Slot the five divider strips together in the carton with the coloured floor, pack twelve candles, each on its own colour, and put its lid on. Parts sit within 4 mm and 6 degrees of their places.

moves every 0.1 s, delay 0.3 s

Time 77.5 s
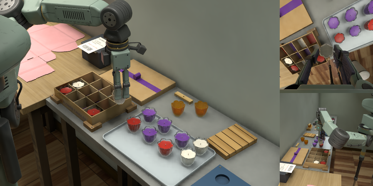C534 R483680532500600500535500406045e400636559

R486524542501493500500e477508497
R491530528501495500500
R495530513
R499527503
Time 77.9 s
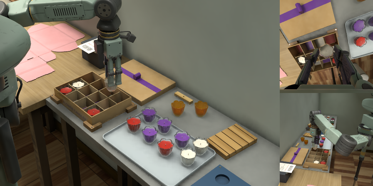C534 R476687550500600500545500411045e388640558

R501520499
R500510499
R500504500
hold
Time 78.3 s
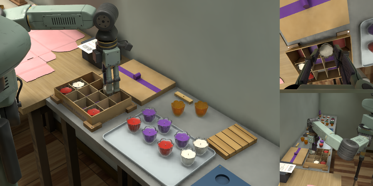C534 R476697552500600500546500411045e386645558

hold
hold
R500499499500500500509
hold
R500500500
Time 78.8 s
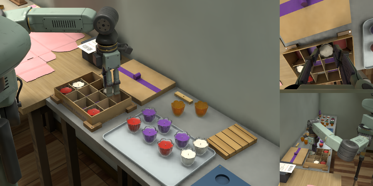C534 R476698552500600500545500411045e386645558

hold
R501494499
R503484498500501500500
R510476491500503500500
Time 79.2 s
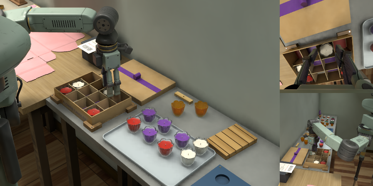C534 R476698552500600500545500411054e386645558

R521475480500504500500
R532481470500505500500
R537489465500506500500
R540494463500506500500
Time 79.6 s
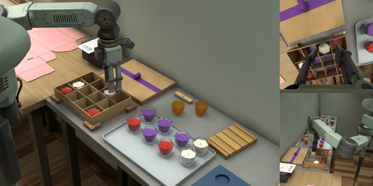C534 R480689548500600500542500409054e391641559

R540498462500506500500
R539500463500506500500
R540501462500506500500e551499495
R540503462500506500500
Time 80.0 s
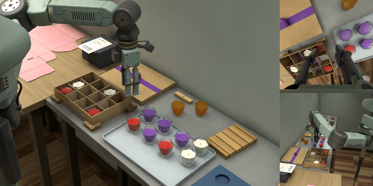C534 R496686533500600500535500406054e410636559

R539507463500506500500
R534512468500505499500
R527518475499504499500
R517519484499503499500
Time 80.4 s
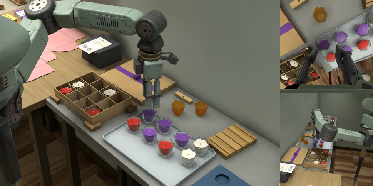C534 R513687518499600500526501404054e432635556

R508515493500502499500
R502509499
hold
hold
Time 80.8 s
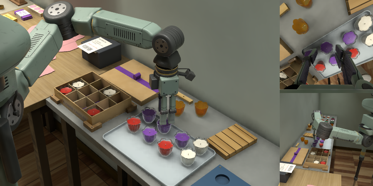C534 R521694510500600500522500402054e442638553

hold
R500503500
R500507500
R500509500
R500507500
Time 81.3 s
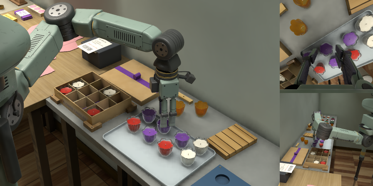C534 R521695511500600500522500402054e442639554

R500504500
hold
hold
hold
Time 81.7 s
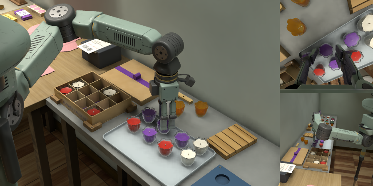C534 R521698510500600500522500402054e442640554

R500500500500500500489
hold
hold
hold
R500495500
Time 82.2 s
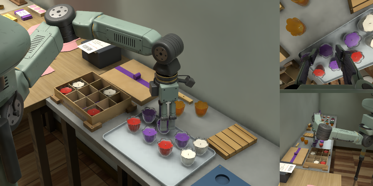C534 R521699510500600500522500402047e442640554

R500485500
R498473501
R494462504500499500500
R483462510500497500500
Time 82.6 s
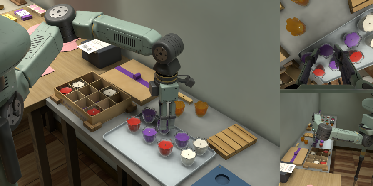C534 R521696510500600500522500402045e442639554

R470472518500495500500
R459483525500494500500
R455491528500494501500e450502512
R454496528499495501500
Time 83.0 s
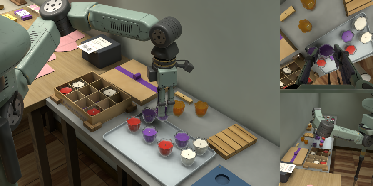C534 R516683513500600500524500403045e434632554

R454499528499495501500
R454500528500494501500
R453501528500494501500
R454503528500495501500
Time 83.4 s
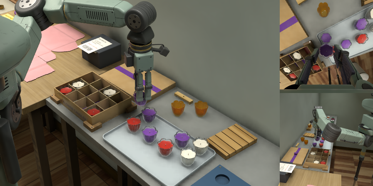C534 R496680526501600500533499406045e412633558

R454506528500495500500
R458514526500494500500
R464524521500494501500
R476531514500496501500e474523497
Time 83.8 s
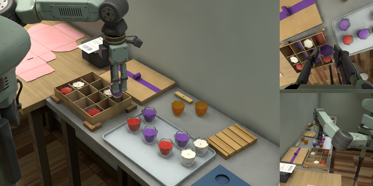C534 R479680536500600500539500408045e389637557

R490531506e489519500
R499526501e497514502
R501518500
R500510500
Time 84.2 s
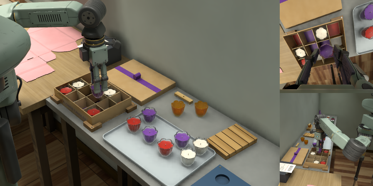C534 R466692543501600500546499411045e377646556

hold
hold
hold
R500500500500500500509
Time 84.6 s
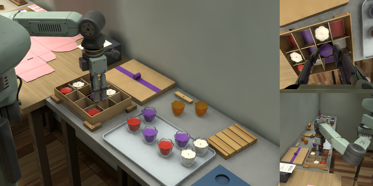C534 R466697543500600500545500411045e377648556

hold
hold
hold
R502494499500501500500
